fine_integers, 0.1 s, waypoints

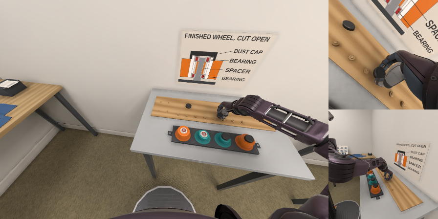R 505 -309 892, 0 0 -100, 100 -5 0, 30, tips 13 17 104, 20 60 106, 5 59 105, -8 34 52, -17 33 47. Base. Camera 129 -2 1361, 66 1 -75, 1 -100 0
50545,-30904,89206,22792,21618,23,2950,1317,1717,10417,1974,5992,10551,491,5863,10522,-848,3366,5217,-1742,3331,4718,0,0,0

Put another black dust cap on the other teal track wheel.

50045,-30336,90789,21895,22532,35,1501,1378,2900,10173,1898,5309,10437,494,5190,10325,-856,3358,5123,-1740,3324,4804,-12,-11,-1
